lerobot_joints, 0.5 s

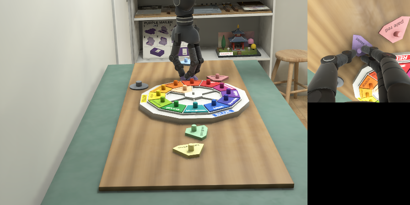R joints 122 40 -127 105 -69 19 -11, 766 -286 45, 0 0 -100, -95 31 0, 12, tips 0 -18 177, 15 17 178, -15 17 178. Torso joints 522. Base. Camera 264 1133 510, 38 -85 -36, -92 -39 -4
{"j1.pos": 122.5, "j2.pos": 39.6, "j3.pos": -127.0, "j4.pos": 104.9, "j5.pos": -69.5, "j6.pos": 19.2, "j7.pos": -11.2, "grip.pos": 8, "thumb_x.pos": 0.0, "thumb_y.pos": -17.7, "thumb_z.pos": 176.6, "index_x.pos": 15.2, "index_y.pos": 16.5, "index_z.pos": 178.0, "middle_x.pos": -15.2, "middle_y.pos": 17.3, "middle_z.pos": 177.9, "t1.pos": 522.0, "forward.pos": 0.0, "left.pos": 0.0, "turn_left.pos": 0.0}

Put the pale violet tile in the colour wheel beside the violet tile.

{"j1.pos": 122.1, "j2.pos": 39.7, "j3.pos": -127.0, "j4.pos": 104.9, "j5.pos": -69.3, "j6.pos": 19.0, "j7.pos": -11.2, "grip.pos": 4, "thumb_x.pos": 0.0, "thumb_y.pos": -16.2, "thumb_z.pos": 175.9, "index_x.pos": 15.2, "index_y.pos": 16.1, "index_z.pos": 178.0, "middle_x.pos": -15.2, "middle_y.pos": 7.6, "middle_z.pos": 178.0, "t1.pos": 521.9, "forward.pos": 0.0, "left.pos": 0.0, "turn_left.pos": 0.0}
